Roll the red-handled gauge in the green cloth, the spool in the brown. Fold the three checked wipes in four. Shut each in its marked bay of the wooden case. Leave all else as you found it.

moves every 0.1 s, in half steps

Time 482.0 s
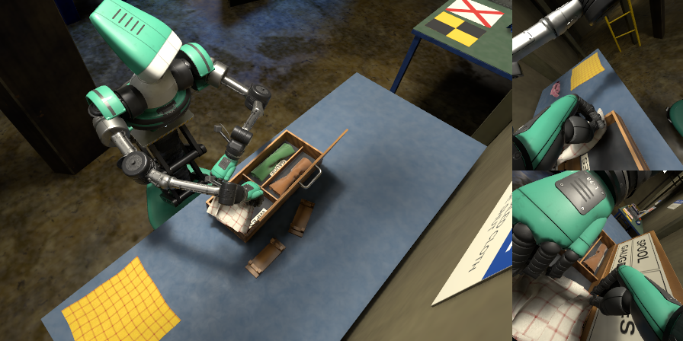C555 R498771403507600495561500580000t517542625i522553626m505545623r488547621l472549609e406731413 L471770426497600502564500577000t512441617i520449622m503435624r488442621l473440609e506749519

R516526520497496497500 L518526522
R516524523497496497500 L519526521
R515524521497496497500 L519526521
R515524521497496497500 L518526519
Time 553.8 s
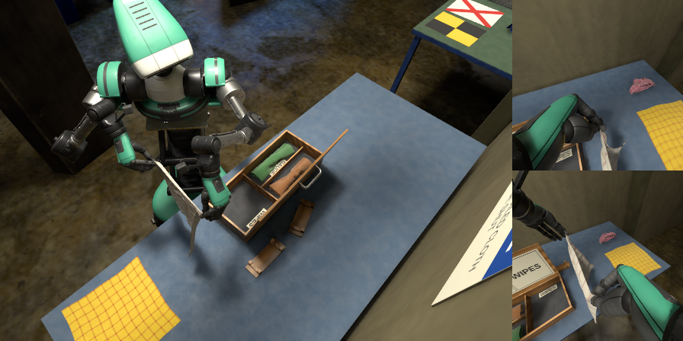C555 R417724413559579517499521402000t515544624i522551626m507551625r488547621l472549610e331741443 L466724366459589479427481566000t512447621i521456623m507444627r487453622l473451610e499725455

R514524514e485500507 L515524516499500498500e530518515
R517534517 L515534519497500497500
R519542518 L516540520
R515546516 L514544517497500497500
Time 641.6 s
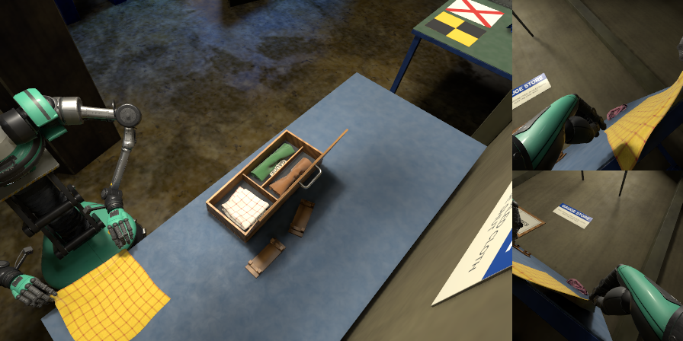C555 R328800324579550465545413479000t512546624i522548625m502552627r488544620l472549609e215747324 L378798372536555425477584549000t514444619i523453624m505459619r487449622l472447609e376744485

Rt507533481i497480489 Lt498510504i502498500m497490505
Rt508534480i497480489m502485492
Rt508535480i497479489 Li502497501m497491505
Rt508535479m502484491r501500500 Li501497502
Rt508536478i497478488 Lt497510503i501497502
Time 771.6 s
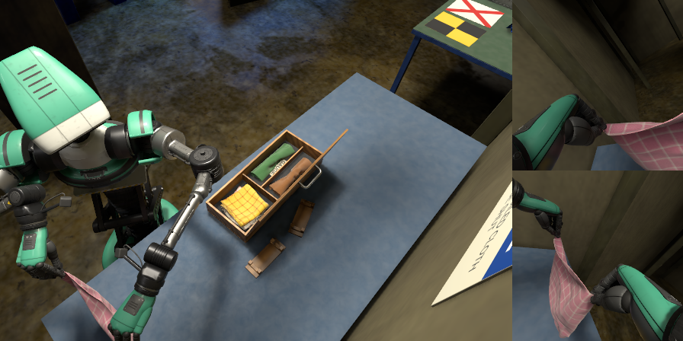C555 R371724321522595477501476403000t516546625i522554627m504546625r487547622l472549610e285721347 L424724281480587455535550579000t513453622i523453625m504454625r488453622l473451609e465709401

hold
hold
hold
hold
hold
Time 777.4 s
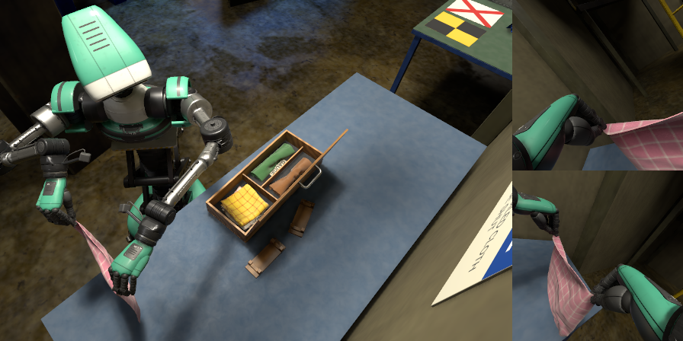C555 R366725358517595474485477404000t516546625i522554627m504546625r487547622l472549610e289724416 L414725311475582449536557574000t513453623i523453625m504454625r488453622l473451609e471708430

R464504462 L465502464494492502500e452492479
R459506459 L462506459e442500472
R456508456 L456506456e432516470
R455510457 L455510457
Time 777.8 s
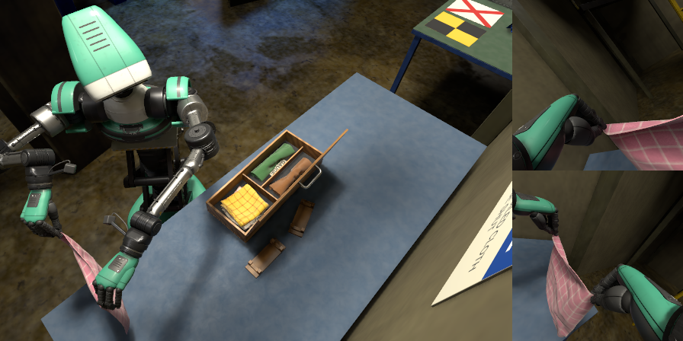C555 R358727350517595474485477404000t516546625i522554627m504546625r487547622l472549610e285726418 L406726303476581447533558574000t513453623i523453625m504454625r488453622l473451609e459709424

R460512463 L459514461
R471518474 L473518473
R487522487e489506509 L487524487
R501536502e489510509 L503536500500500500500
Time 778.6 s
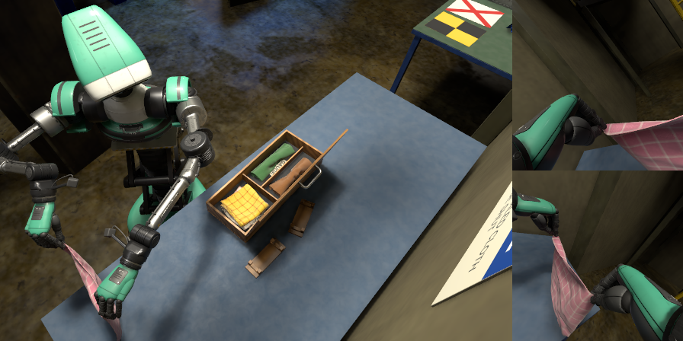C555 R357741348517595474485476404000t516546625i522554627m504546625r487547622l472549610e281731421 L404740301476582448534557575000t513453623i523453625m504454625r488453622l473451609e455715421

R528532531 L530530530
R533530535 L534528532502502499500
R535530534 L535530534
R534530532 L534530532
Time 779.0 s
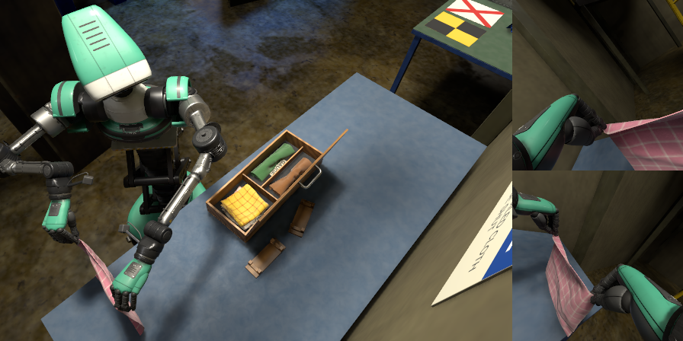C555 R363747355517595474485476404000t516546625i522554627m504546625r487547622l472549610e282734420 L411747308476582448535557574000t513453623i523453625m504454625r488453622l473451609e465713425

R530530530 L531530532503502500500
R530530530 L528530531
R531530532 L529530533
R531528532 L531528532
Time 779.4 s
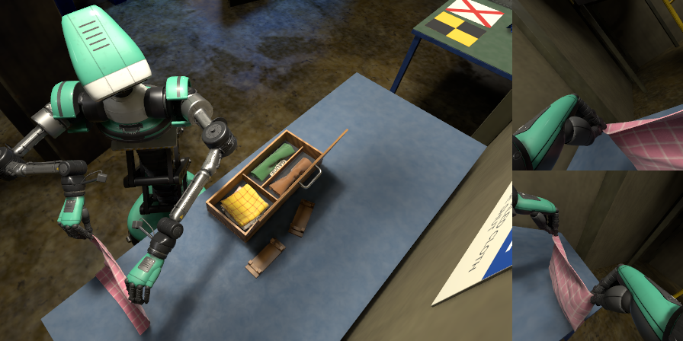C555 R369753361517595474485476404000t516546625i522554627m504546625r487547622l472549610e285737419 L417753314476583449535556575000t513453623i523453625m504454625r488453622l473451609e473712430

R531528532e515506490 L531530532502500499500
R532530530 L531532532
R532530530 L531532532
R531528532 L531528532503502500500
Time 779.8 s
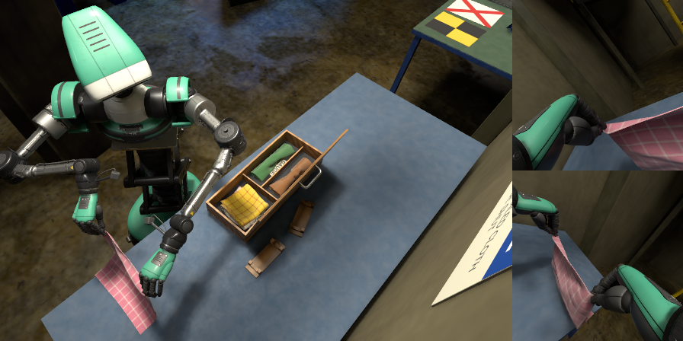C555 R376760368517595474485476404000t516546625i522554627m504546625r487547622l472549610e289739417 L424759320477583450535556575000t513453623i523453625m504454625r488453622l473451609e482717435

R531528532 L529528533
R531528532 L531528532
R531530532 L531532532502500499500
R532530533 L531530532
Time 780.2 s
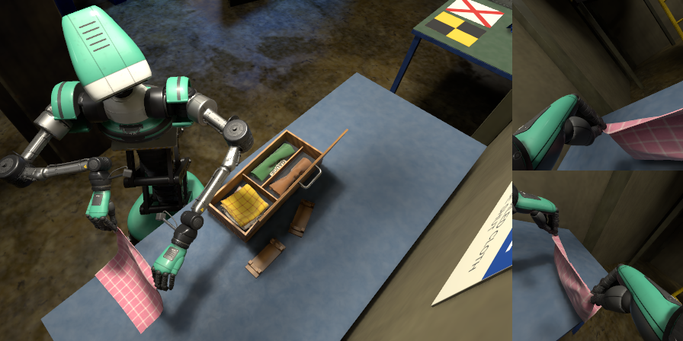C555 R382766374517595474485476404000t516546625i522554627m504546625r487547622l472549610e293743415 L430765327477584451536555576000t513453623i523453625m504454625r488453622l473451609e488721440

R531528532 L531530532
R531528532 L531528532
R532528530e529510492 L530528530502502499500
R530528530e529508492 L528526529
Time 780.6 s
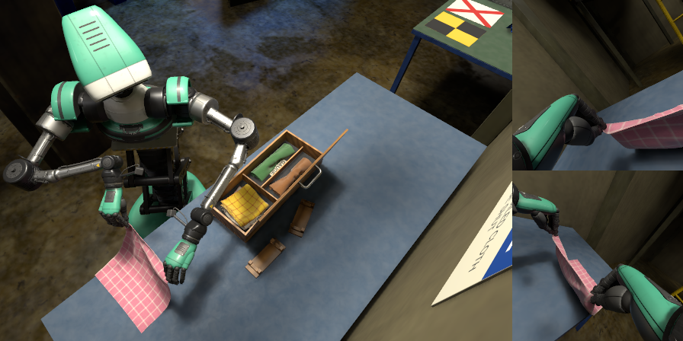C555 R389772381517595474485476404000t516546625i522554627m504546625r487547622l472549610e299746413 L437771333477584451537554576000t513453623i523453625m504454625r488453622l473451609e494724446

R526524525 L526524525
R520520522 L522524524503500500500
R517514517 L518516516
R512510511 L512510511
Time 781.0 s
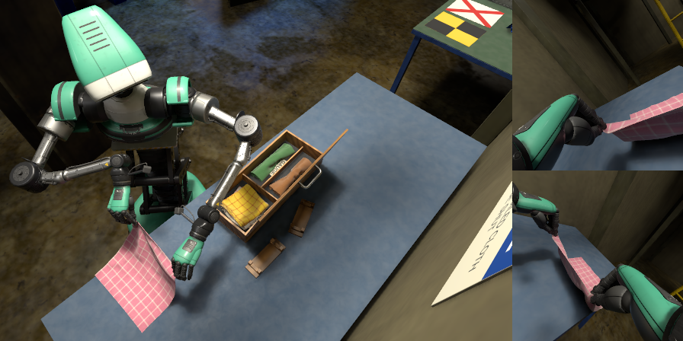C555 R393776385517595474485476404000t516546625i522554627m504546625r487547622l472549610e304748412 L441775337477585452537553576000t513453623i523453625m504454625r488453622l473451609e497725451

R508508507 L506506508
hold
hold
L500500500
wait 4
L501500502
hold
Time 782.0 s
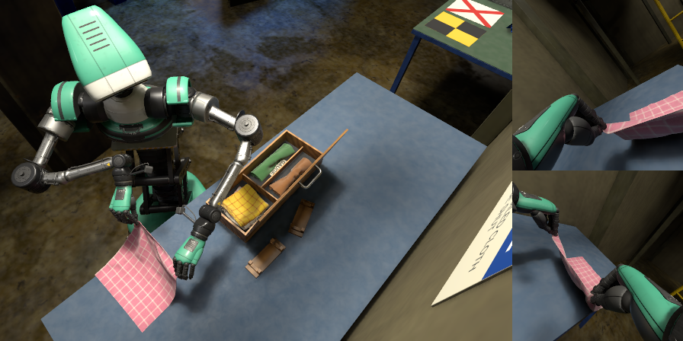C555 R394776385517595474485477404000t516546625i522554627m504546625r487547622l472549610e305749412 L441776338476585452537553576000t513453623i523453625m504454625r488453622l473451609e497725452

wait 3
R500500503 L498498501
R501500504
R502500509 L498500504
R502500512 L499502506
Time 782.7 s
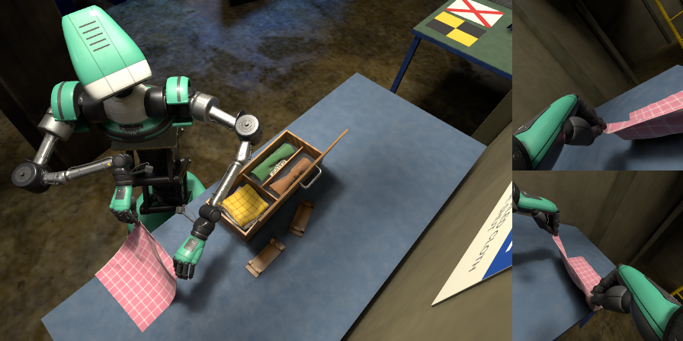C555 R394776386517595474485477404000t516546625i522554627m504546625r487547622l472549610e306749412 L441776338477585452537553576000t513453623i523453625m504454625r488453622l473451609e497725452

R503502513 L499502508
R505502516 L499500511
R508502519 L499500511
R509502521 L502502512
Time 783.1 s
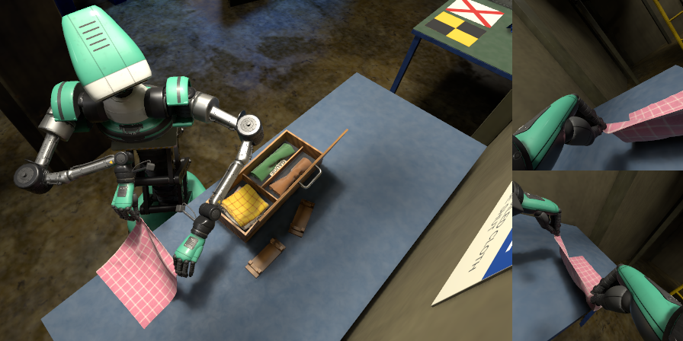C555 R395777389517595474485477404000t516546625i522554627m504546625r487547622l472549610e307750412 L441776340477585452537553576000t513453623i523453625m504454625r488453622l473451609e498727454

R509502521 L502502512
R509502518502500499500 L500504513
R509502518504500499500 L502502512
R510500515 L503500510
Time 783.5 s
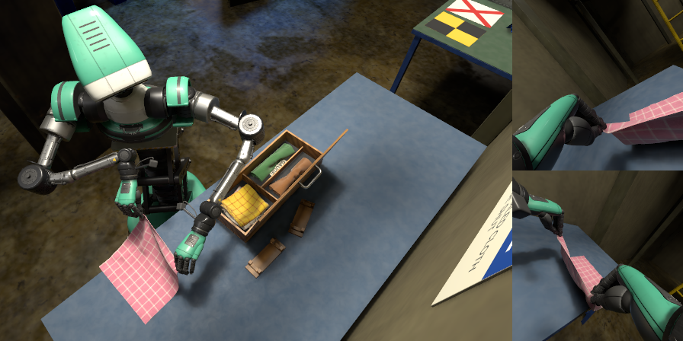C555 R397778393518595475485478404000t516546625i522554627m504546625r487547622l472549610e310751412 L441777343477585452537553576000t513453623i523453625m504454625r488453622l473451609e500729456

R509500514503500500500 L503502510
R508500509 L503502507
R505500506 L502500506
R504500505502498499500
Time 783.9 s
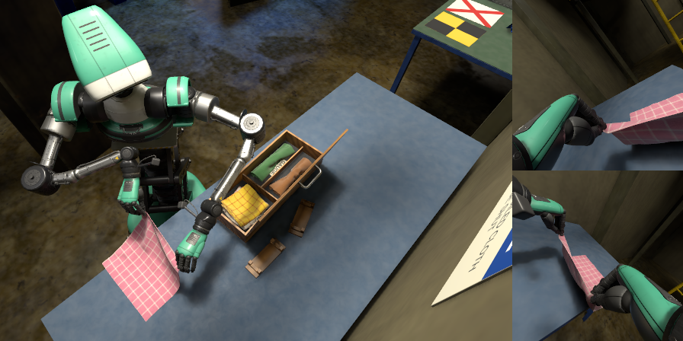C555 R398778395518596476485479403000t516546625i522555627m504546625r487547622l472549610e312752412 L442777344477585452537553576000t513453623i523453625m504454625r488453622l473451609e500729457

hold
hold
hold
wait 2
R502500499 L504500502
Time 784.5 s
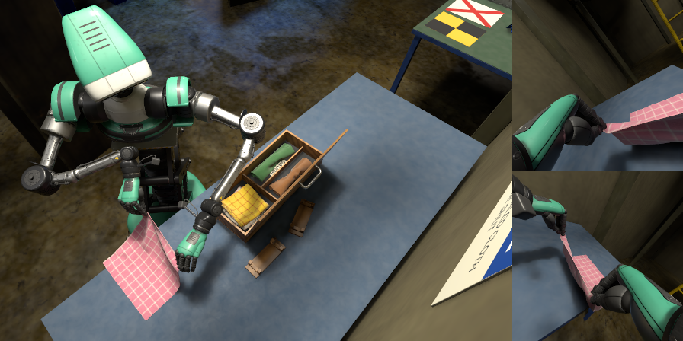C555 R399778396518596477486480403000t516546625i522555627m504546625r487547622l472549610e312752412 L442777344477585452537553576000t513453623i523453625m504454625r488453622l473451609e500729457

R504500499 L507500502
R510498500503500500500e510492497 L514498501
R513498500 L518498501
R512498498 L517498502
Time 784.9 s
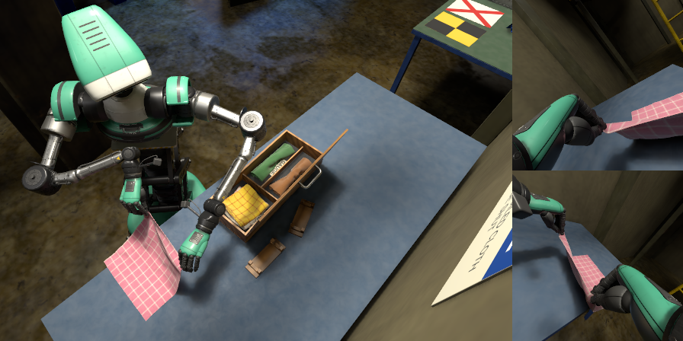C555 R401778395518596478486481403000t516546625i522555627m504546625r487547622l472549610e314751411 L445777345476585452537553576000t513453623i523453625m504454625r488453622l473451609e501727458

R507500499 L511500501
hold
hold
R500500500
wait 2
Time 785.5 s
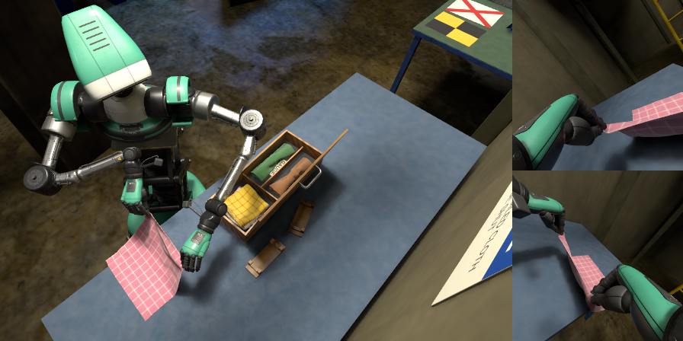C555 R401778395518596478486481403000t516546625i522555627m504546625r487547622l472549610e315751411 L446777345476585452537553576000t513453623i523453625m504454625r488453622l473451609e501725458

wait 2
L503500503
R502498499 L505500503
R504498499 L512498506
R507498499 L516498507
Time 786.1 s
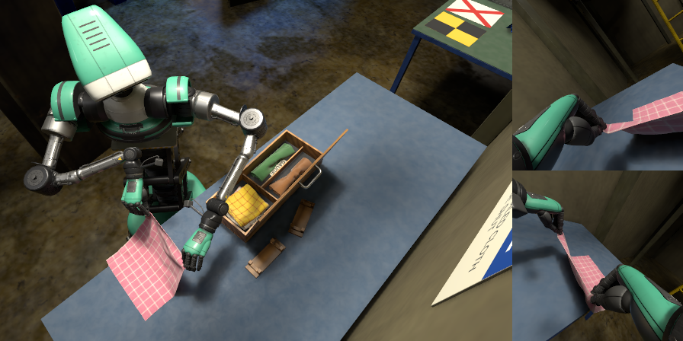C555 R402778395518596479486481403000t516546625i522555627m504546625r487547622l472549610e315751411 L448777346476585452537553576000t513453622i523453625m504454625r488453622l473451609e501724459

R507500499 L519498511
R507500499 L517500512
L512500508
L507500505
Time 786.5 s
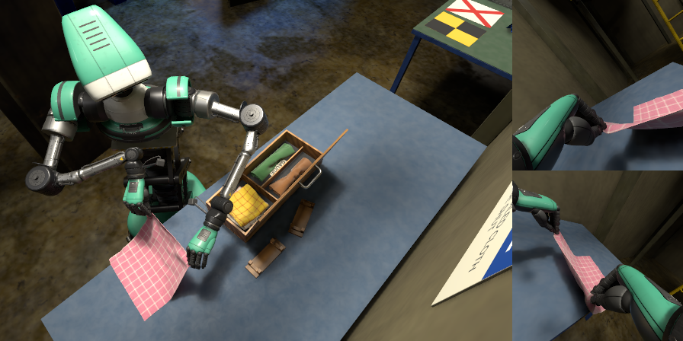C555 R403778395518596478486481403000t516546625i522555627m504546625r487547622l472549610e316751411 L451777347476584452537553576000t513453622i523453625m504454625r488453622l473451609e502721461

hold
hold
L500500500
hold
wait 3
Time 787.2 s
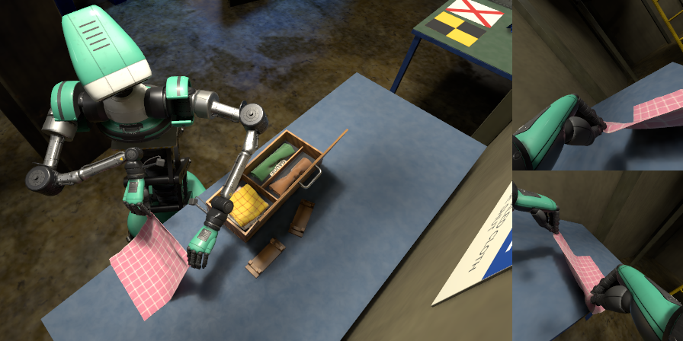C555 R403778395518596478486481403000t516546625i522555627m504546625r487547622l472549610e316751411 L451777347476585452537553576000t513453622i523453625m504454625r488453622l473451609e502720461

R499498498 L496498498
R493500495 L492498493
R486500489503502500500 L484500487
R479502484 L478502482
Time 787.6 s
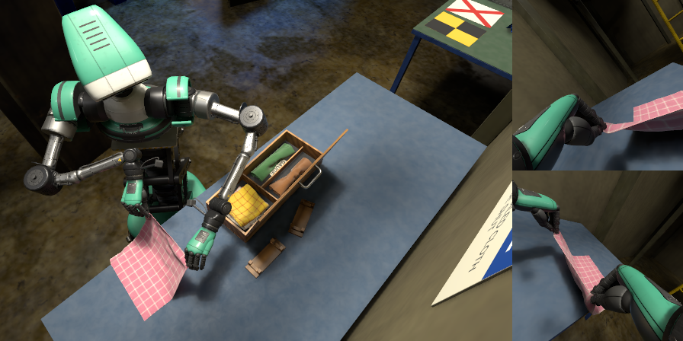C555 R401778393518596479485482403000t516546625i522555627m504546625r487547622l472549610e315751411 L449777346476585452537553576000t513453622i523453625m504454625r488453622l473451609e501721459

R473504476503504500500 L470504475
R466506471503506500500 L462506469
R461508467504506502500 L457510466
R460512466504506502500 L455512464
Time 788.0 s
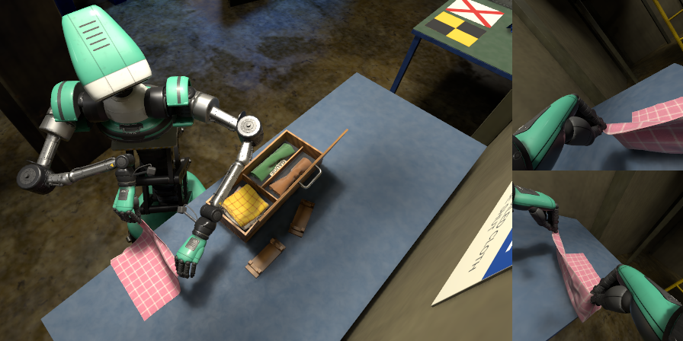C555 R394779387516597481482484403000t516546625i522555627m504546625r487547622l472549610e308751412 L441779339477585453537553576000t513453622i523453625m504454625r488453622l473451609e498728453

R460516466503506500500i497482493e463496509 L458514464
R462518466503506500500e463496509 L460518466
R465526469504506502500e468500511 L461526467
R466534471504506502500 L464532468
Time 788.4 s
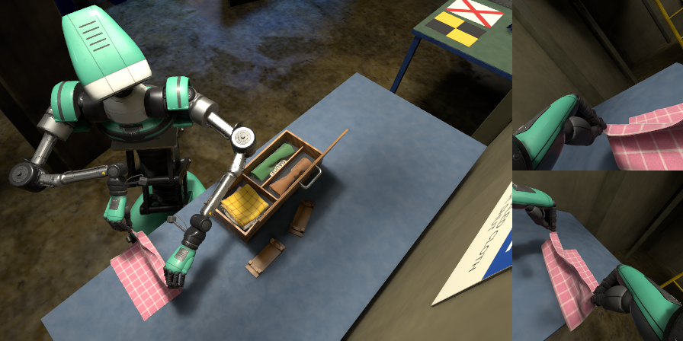C555 R387784381515597483478486403000t516546625i517556627m504545625r487547622l472549610e301751414 L433784332477585453537553576000t513453622i523453625m504454625r488453622l473451609e493735446

R466542471506504501500 L464540468
R466544471504504499500 L462542469500500500500
R466542471504506499500 L463542471
R466540471506506501500 L465538469
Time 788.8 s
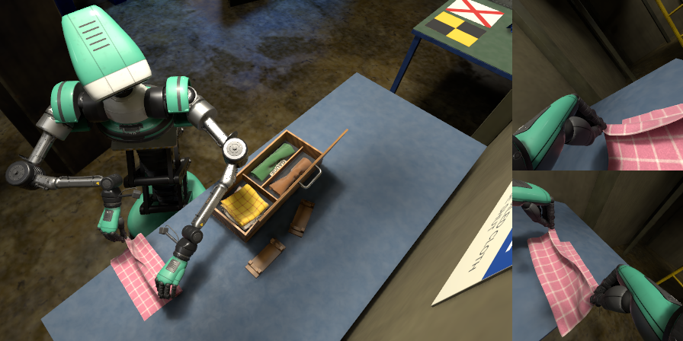C555 R380793375514598486474490404000t517546625i516556627m504544624r487547622l472549610e295753418 L425792326477585453537553576000t513453623i523453625m504454625r488453622l473451609e485742439

R466538471506506501500 L465540469502500499500
R466536471507506502500 L465538469
R470536473507506502500 L466532471502500499500
R471532474506504501500e488498504 L469532474502498499500
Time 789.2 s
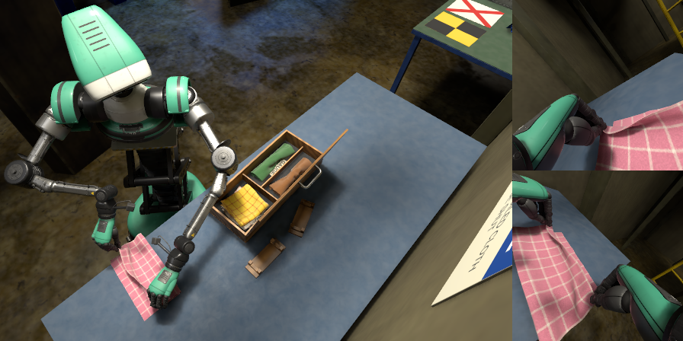C555 R373801369513599490470494405000t517546625i516556627m504543624r487547622l472549610e292755420 L418800319477586454538551577000t513453622i523453625m504454625r488453622l473451609e475745432

R476526480503504500500 L474524477502498499500
R482520484503504500500 L479522484
R488514489503502500500 L487510487
R492508493 L492508493
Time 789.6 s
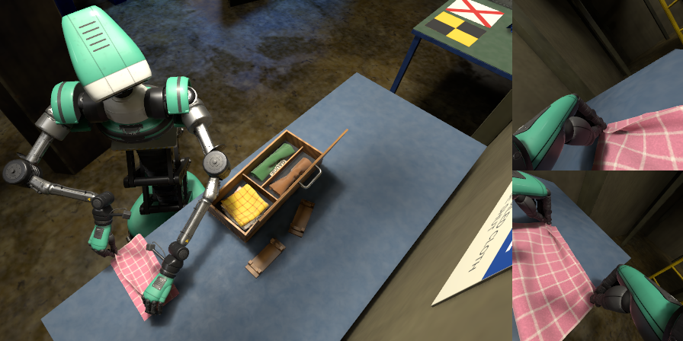C555 R370805366512599492469496405000t518546625i516556627m504544624r487547622l472549610e291755421 L414804316478586455538550578000t513453622i523453625m504454625r488453622l473451609e468747428

R496502498
hold
hold
hold
